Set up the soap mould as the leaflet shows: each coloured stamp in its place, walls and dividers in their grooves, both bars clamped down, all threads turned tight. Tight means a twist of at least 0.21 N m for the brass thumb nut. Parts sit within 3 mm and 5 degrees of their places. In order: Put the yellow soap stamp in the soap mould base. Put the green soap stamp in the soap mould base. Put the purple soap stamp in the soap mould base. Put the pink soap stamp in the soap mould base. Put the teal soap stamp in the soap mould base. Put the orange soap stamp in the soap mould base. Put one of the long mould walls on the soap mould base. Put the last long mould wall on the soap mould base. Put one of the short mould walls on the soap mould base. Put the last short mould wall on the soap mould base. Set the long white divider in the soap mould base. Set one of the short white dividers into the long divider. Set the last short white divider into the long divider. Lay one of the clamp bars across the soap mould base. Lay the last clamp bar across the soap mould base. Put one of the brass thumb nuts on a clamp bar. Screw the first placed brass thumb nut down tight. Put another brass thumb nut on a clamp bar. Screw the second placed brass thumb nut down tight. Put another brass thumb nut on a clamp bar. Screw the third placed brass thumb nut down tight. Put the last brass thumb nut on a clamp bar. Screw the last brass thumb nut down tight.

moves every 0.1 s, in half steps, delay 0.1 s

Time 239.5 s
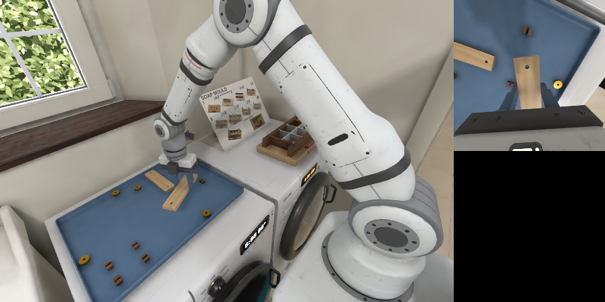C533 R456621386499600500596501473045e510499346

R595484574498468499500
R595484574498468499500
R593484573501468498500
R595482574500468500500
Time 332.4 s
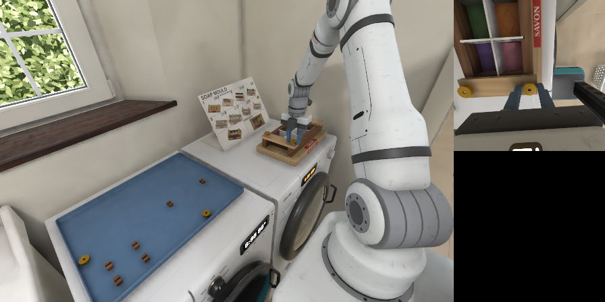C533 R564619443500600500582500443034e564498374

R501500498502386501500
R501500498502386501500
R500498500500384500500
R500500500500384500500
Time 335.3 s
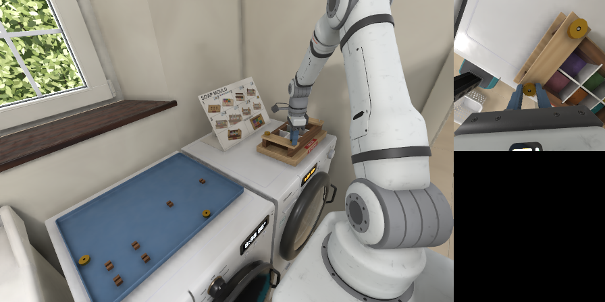C533 R564619443500600500514500599026e565498374

R501500498500616497500
R501500498498616499500
R500500497500614500500
R500500497500614500500
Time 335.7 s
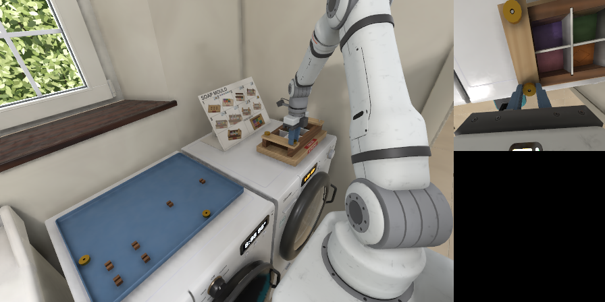C533 R564619443500600500582500558026e565498374

R500500497498616499500
R500500497498616499500
R500500497498616499500
R498500496498616499500
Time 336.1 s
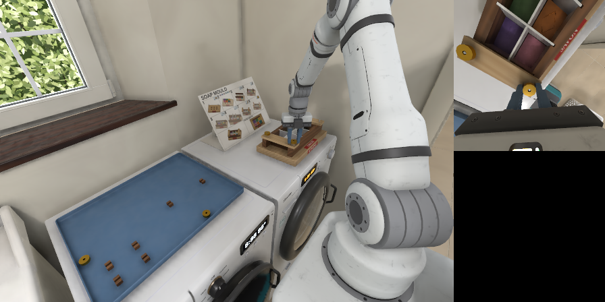C533 R565619443500600500598500482026e565498374

R498500496498616499500
R497500497498614499500
R497500497498614499500
R497498497498616499500
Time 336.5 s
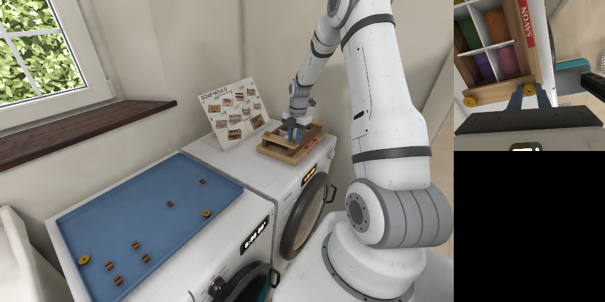C533 R565620443500600501555501416026e565498374

R497498497498616499500
R497498497498616499500
R496498499498614499500
R496498499498614499500
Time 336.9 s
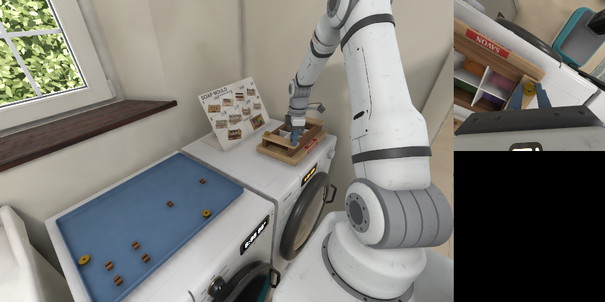C533 R565620443500600500477500403026e565498374

R497498500500616500500
R497498500500616500500
R497498500500616500500
R497498500501592498500
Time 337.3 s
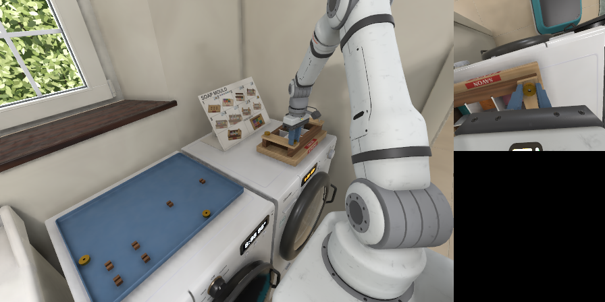C533 R565620443500600500414500449026e565498374

R497498500500548500500
R499498502500514500500
hold
hold
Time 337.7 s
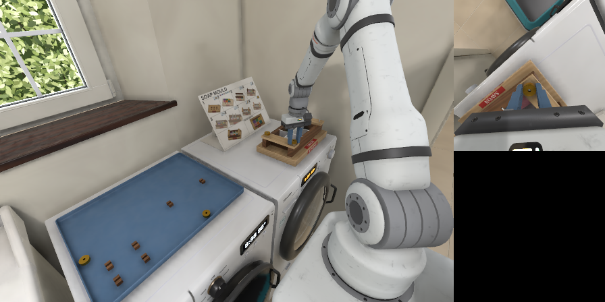C533 R565620443500600500402500478026e565498374

R499498502500498500510
R499498502500498500508
hold
R498500499500500500500
R500500500500492500500
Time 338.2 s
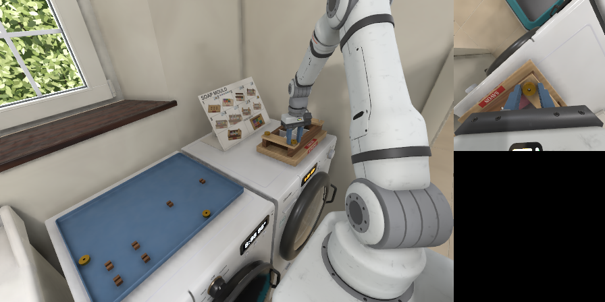C533 R564619443500600500403500478034e565498374

R500500500500456500500
R500500500500414500500
R500500500500390500500
R500500500500386503500
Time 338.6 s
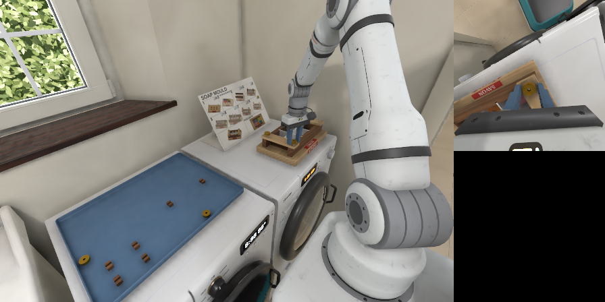C533 R564620443500600500413500451034e564498374

R500500500500384503500
R501500498499384502500
R500498500500384500500
R500498500500386500500
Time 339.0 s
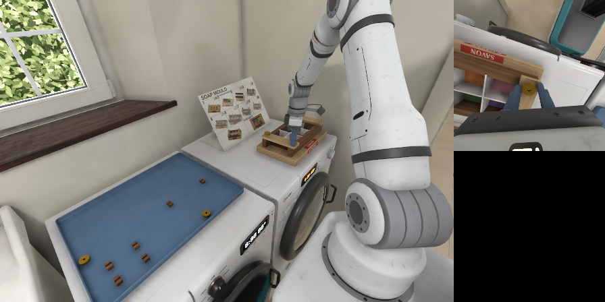C533 R564620443500600500475500403034e565498374

R500500500502386501500
R500500500500384503500
R500500500499384502500
R500500500500384500500
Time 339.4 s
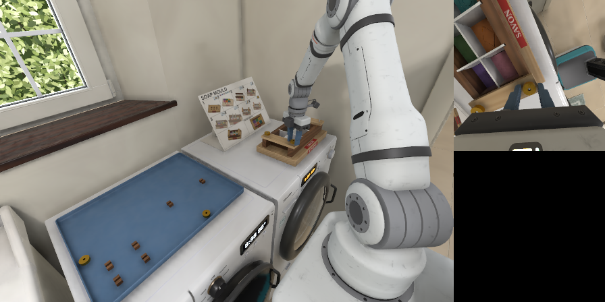C533 R564619443500600500553501415034e565498374

R500500500500386500500
R500498500500386500500
R500500500499384502500
R500500500499384502500
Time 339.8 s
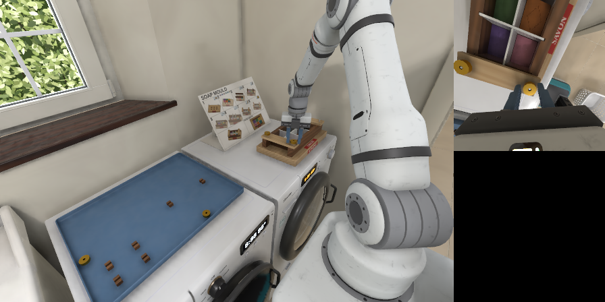C533 R564619443500600500598500479034e564498374

R501500498500384503500
R501498498502386501500
R500500500502386501500
R500500500500384500500
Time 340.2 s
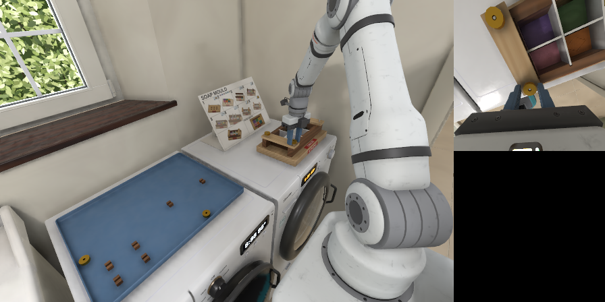C533 R564619443499600500583500556034e565498374

R500500500500384500500
R500498500500384500500
R500500500500386500500
R500500500499386502500
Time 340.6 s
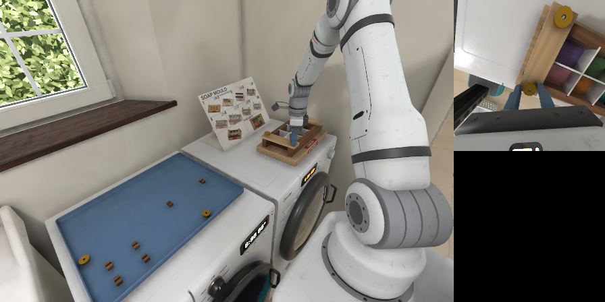C533 R564619443500600500517500599034e564498374

R500500500500384503500
R500498500500392503500
R501500498500430500500
R500500500500470500500
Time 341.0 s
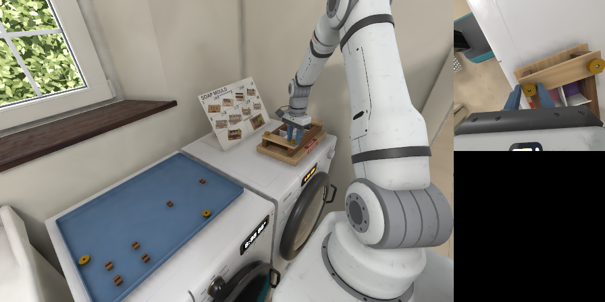C533 R564619443500600500442500581034e565498374

hold
R500500500500500500466
hold
hold
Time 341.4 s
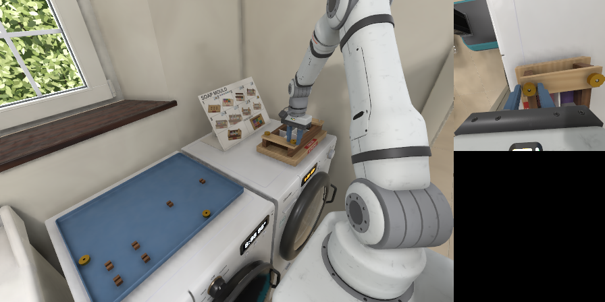C533 R564619443500600500432500573032e565498374

hold
R500500500500508500500
R500500500500546500500
R500500500501586498500
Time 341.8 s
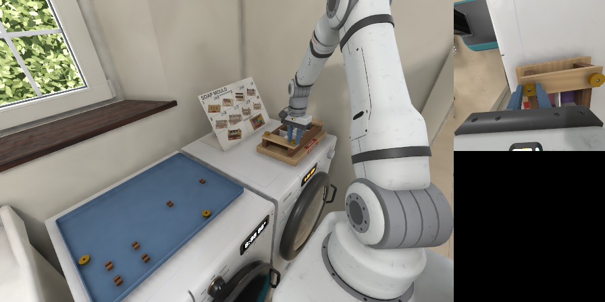C533 R564619443500600500433500574026e565499374

R500500500501610498500
R500500500501614498500
R500500500500616500500
R500498500498616499500
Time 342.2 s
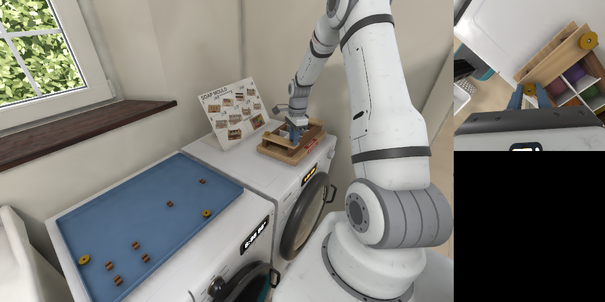C533 R564620443500600500494500600026e565498374

R500498500498616499500
R498498499498614499500
R500498497500614500500
R500498497500616500500
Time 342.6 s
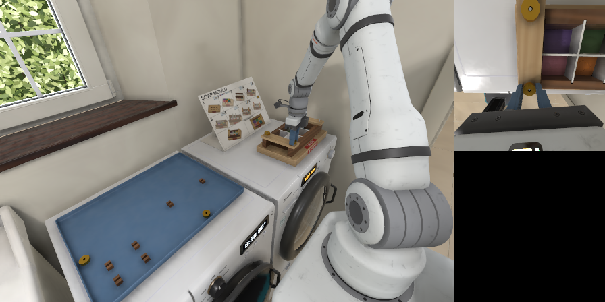C533 R564620443500600500568500573026e565498374

R500498497498616499500
R500498497498616499500
R500498497498616499500
R498498499498616499500
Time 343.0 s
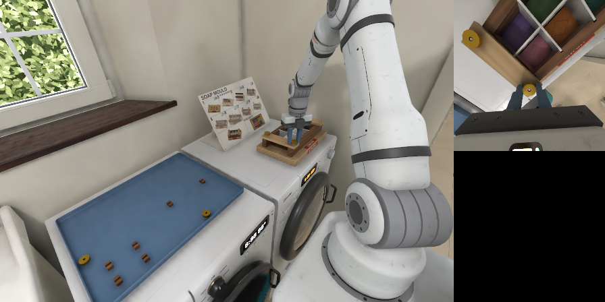C533 R565620443500600500600500502026e565498374

R498498499500614497500
R498498499500614497500
R498498499498616499500
R498498499500616500500
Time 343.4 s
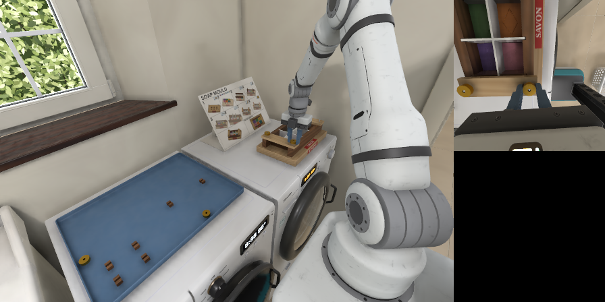C533 R565620443500600500571500429026e565498374

R498498499500616500500
R498498499498616499500
R498498499498616499500
R498498499498614499500
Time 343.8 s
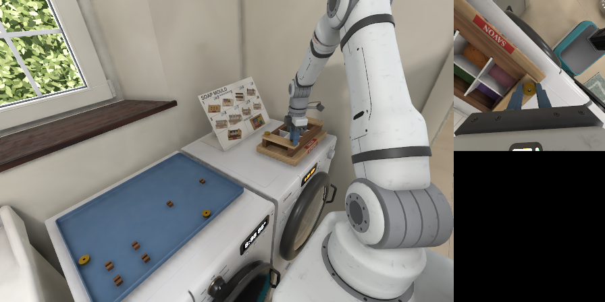C533 R565620443500600500497500400026e565498374

R498498499500614500500
R497498500501616498500
R497498500500616497500
R497498500498608499500
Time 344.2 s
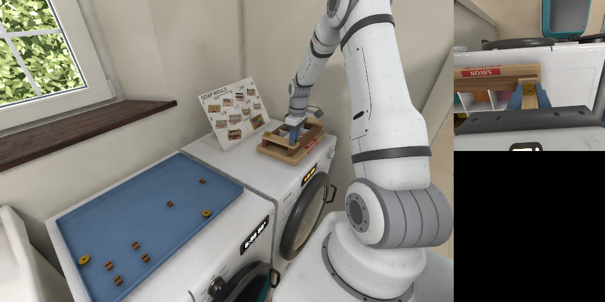C533 R565620443500600500426500433026e565498374

R497498500500570500500
R497498500500530500500
hold
hold
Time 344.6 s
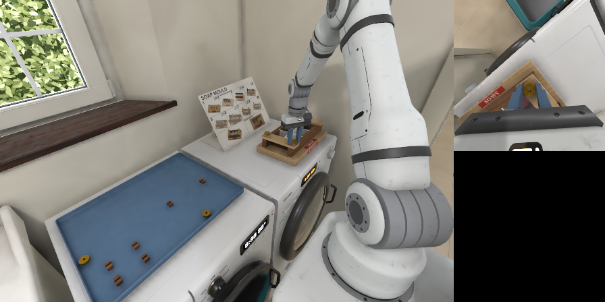C533 R565620443500600499402500478026e565499374

R497498500500498500510
R497498500500498500508
hold
hold
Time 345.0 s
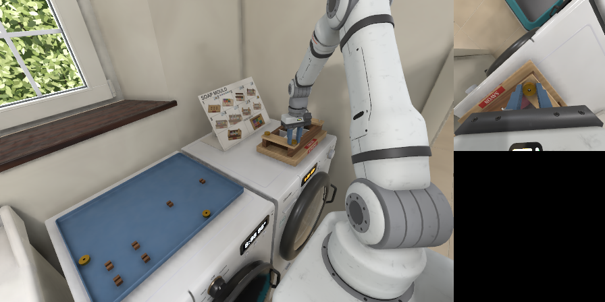C533 R564620443500600499402500478033e565499374

R501500498500492500500
R503500500502456501500
R500500500502414501500
R500498500502390501500
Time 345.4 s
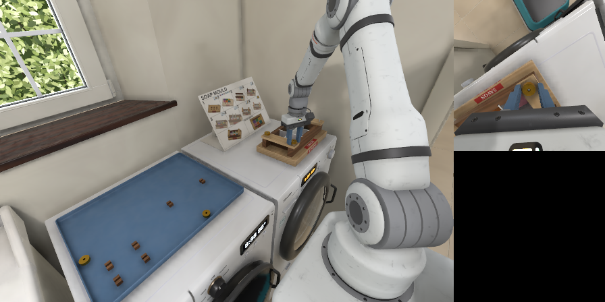C533 R564620443500600500409500460034e565498374

R500500500500384500500
R500500500500384500500
R500500500499384502500
R500498500499386502500
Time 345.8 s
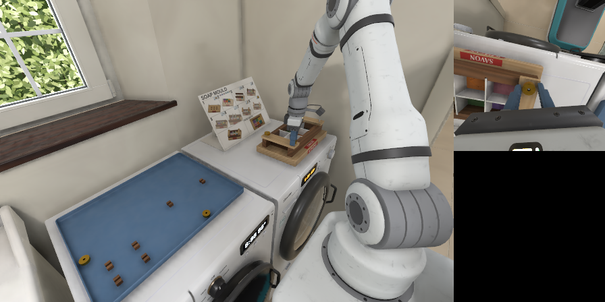C533 R564620443500600500466500406034e564498374

R500500500499386502500
R500500500502384501500
R500500500502384501500
R501498498500386500500
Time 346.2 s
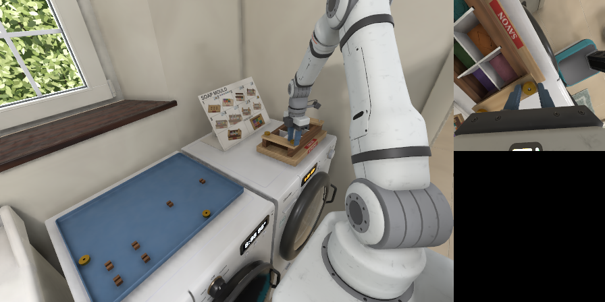C533 R564620443500600500544500410034e564498374

R500500500499386502500
R500500500499384502500
R500500500499384502500
R500498500502384501500
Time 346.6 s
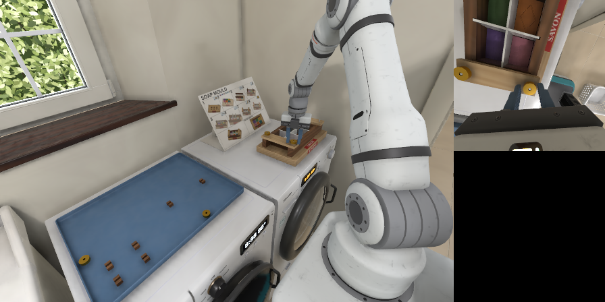C533 R564620443500600500595500469034e565498374

R500500500502384501500
R500500500500386500500
R500500500500386500500
R500500500500384500500
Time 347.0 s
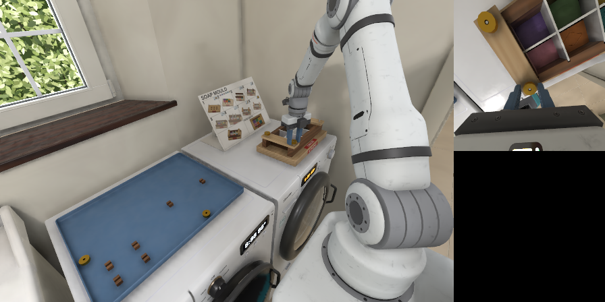C533 R564619443500600500588500547034e565498374

R501500498499384502500
R500498500499384502500
R500500500500386503500
R500500500502386501500
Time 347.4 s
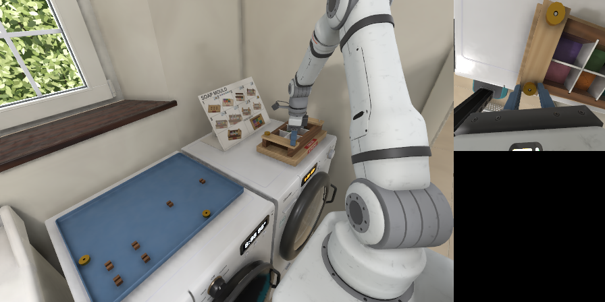C533 R564619443500600500527501596034e565498374

R501500498502384501500
R500498500500384500500
R500500500500392500500
R500500500500430500500
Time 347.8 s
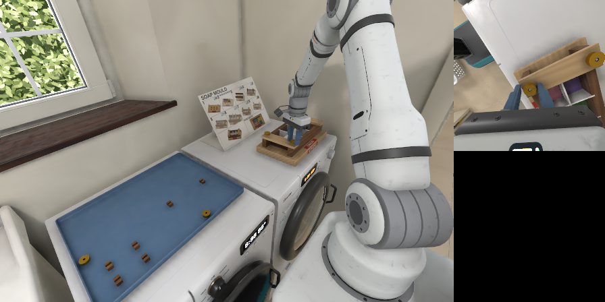C533 R564619443500600500449500586034e565498374

R500500500
R500500500500496500500
R500500500500500500466
hold
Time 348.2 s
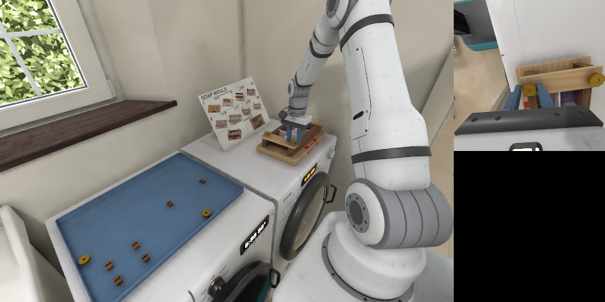C533 R564620443500600500432500573034e564498374

hold
hold
hold
hold
R500498500500506500500
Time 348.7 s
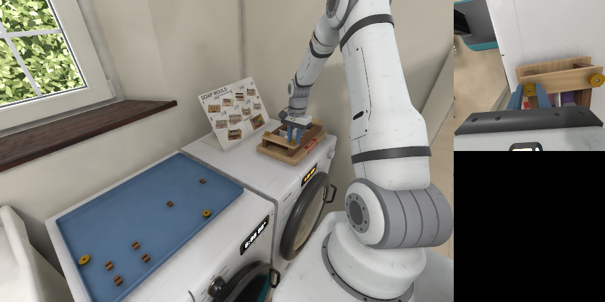C533 R564620443500600500432500573026e564498374

R500498500500542500500
R500498500500582500500
R500498500500604500500
R500498500501610498500
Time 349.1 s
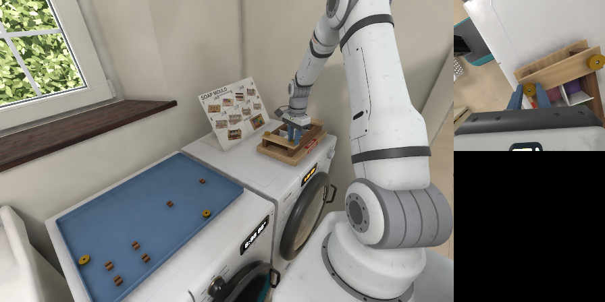C533 R564620443500600500463500593026e565498374

R500498500501610498500
R501498498498610499500
R501498498500610500500
R501498498498610499500
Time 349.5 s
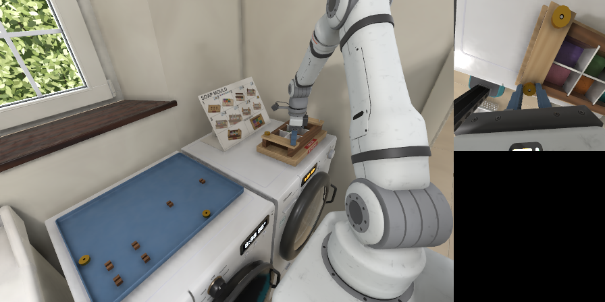C533 R564620443500600500538500593026e565498374

R501498498498608499500
R500498497498608499500
R500498497498610499500
R500498497498610499500
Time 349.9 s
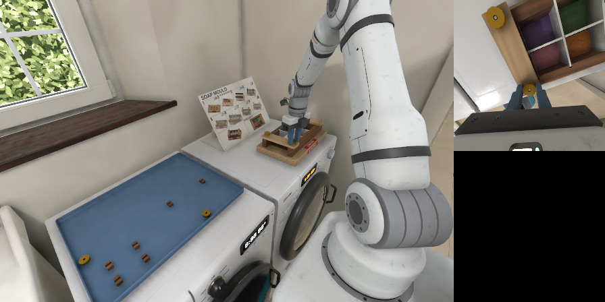C533 R564620443500600500591500541026e565498374

R500498497498610499500
R500498497500610497500
R498498496500610497500
R498498496498608499500
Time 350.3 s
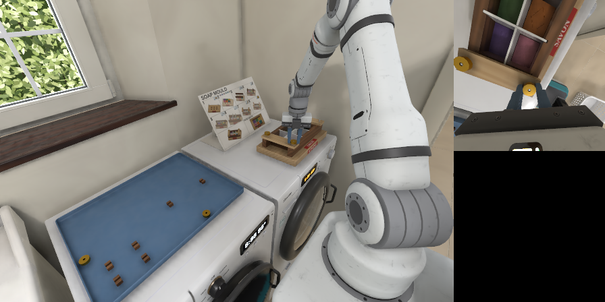C533 R565620443500600500594500466026e565498374

R497498497500608500500
R497498497500610500500
R497498497500610500500
R497498497498610499500
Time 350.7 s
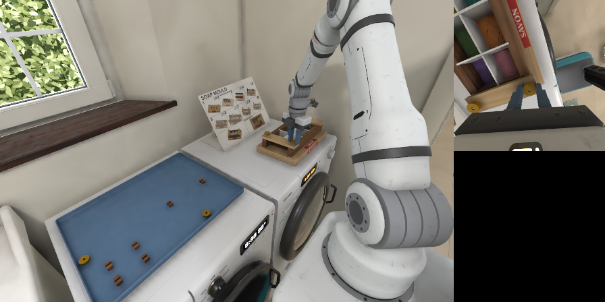C533 R565620443500600501544500410026e565498374

R497498497498610499500
R497498497500610500500
R496498499500610500500
R497498500500604500500
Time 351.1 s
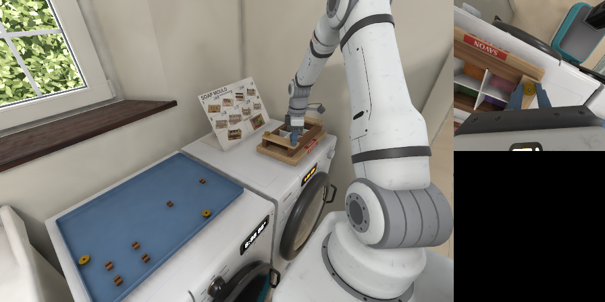C533 R565620443500600500471500404027e565498374

R498498499500568500500
R501498498500528500500
hold
hold
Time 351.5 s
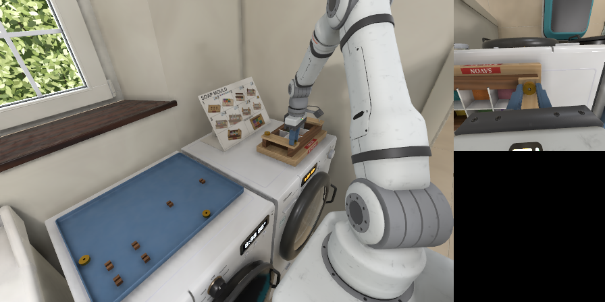C533 R564620443500600500436500423027e564498374

hold
hold
R500498497
hold
hold
R500496497500500500510
R500496497500500500507
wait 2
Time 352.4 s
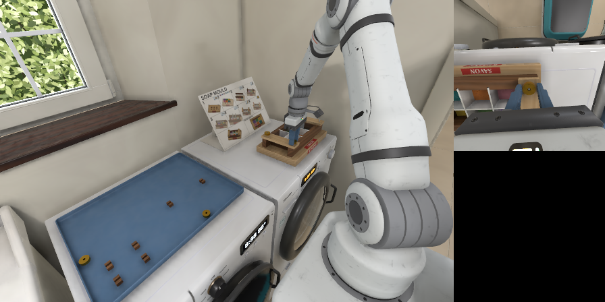C533 R564619443500600500436500423034e564498374

R500500500500476500500
R500502500500436500500
R500500500499402502500
R500500500499390502500
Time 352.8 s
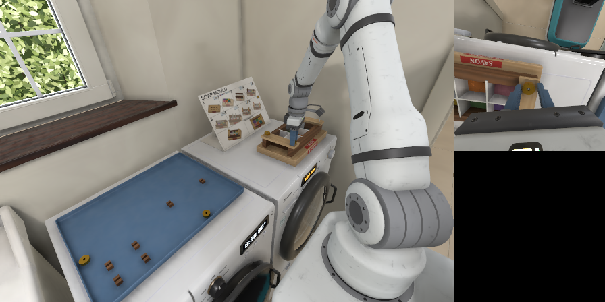C533 R564619443500600500459500409034e564498374

R502500501500388500500
R501500498502388501500
R500498500500388503500
R500498500499388502500
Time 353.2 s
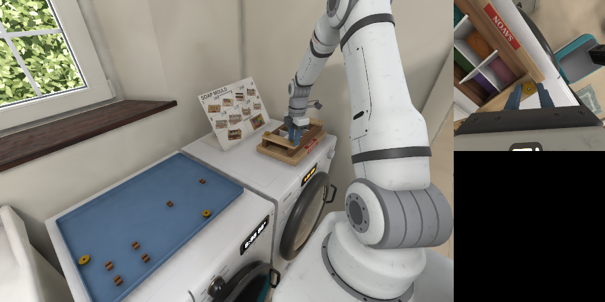C533 R564619443500600500536500407034e564498374

R500500500500410500500
R500500500500452500500
R500500500500486500500
hold
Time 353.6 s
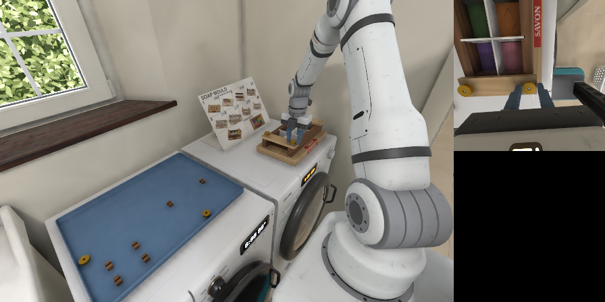C533 R564619443500600500577500436034e565498374

R500500500500500500466
hold
hold
hold
hold
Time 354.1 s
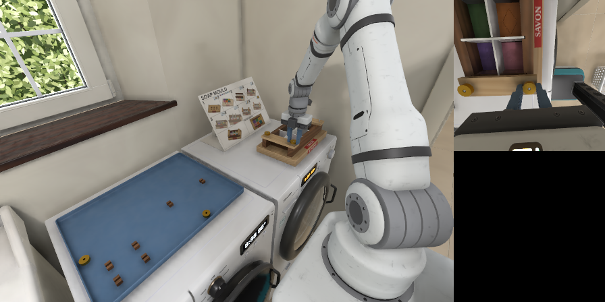C533 R564619443500600500577500436027e565498374

hold
R500500500500524500500
R500500500500566500500
R500500500501598498500
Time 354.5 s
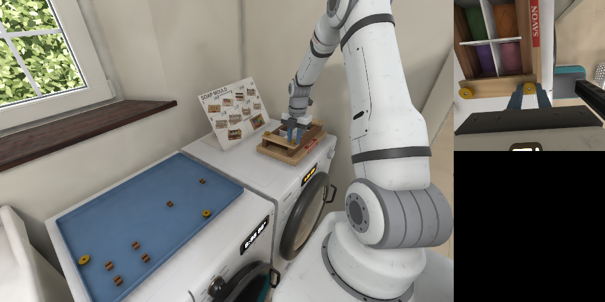C533 R564619443500600500570500428027e565498374

R501500498500612497500
R501500498498590499500
R501500498498548499500
R501500498500516500500
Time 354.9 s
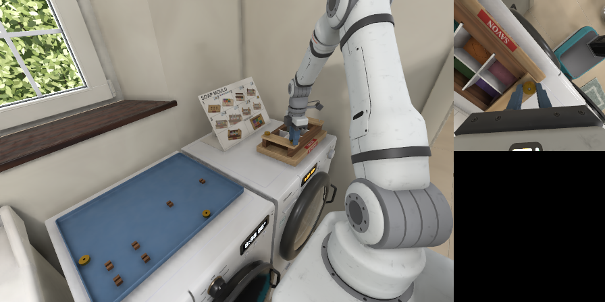C533 R564619443500600500512500401027e565498374

hold
hold
R500500497500530500500
R500500497500558500500
